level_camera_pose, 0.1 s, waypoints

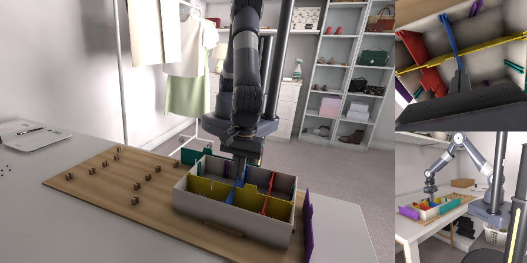R 133 352 577, 0 100 -1, -91 0 42, 2. Base. Camera 452, 1 36 93, 100 -4 0
R533588394500600499409500542002 B500500500

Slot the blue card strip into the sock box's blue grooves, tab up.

R533590394500600500409499541000
